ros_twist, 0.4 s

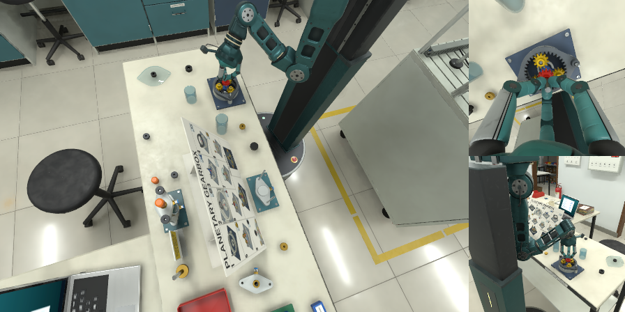R 286 -150 98, 3 -7 -100, -92 -40 0, 2, tips 0 -10 151, 10 5 152, -7 4 151. Base. Camera 615 379 787, -24 -29 -93, -85 52 6

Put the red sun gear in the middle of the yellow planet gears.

twist: {linear: {x: 0.000, y: 0.002, z: -0.038}, angular: {x: -0.01, y: -0.01, z: -0.01}}
gripper: {position: 0.038}
thumb: {thumb_x: 0.000, thumb_y: 0.000, thumb_z: 0.000}
index: {index_x: 0.000, index_y: 0.000, index_z: 0.000}
middle: {middle_x: 0.000, middle_y: 0.000, middle_z: 0.000}
cmd_vel: {linear: {x: 0.000, y: 0.000}, angular: {z: 0.000}}
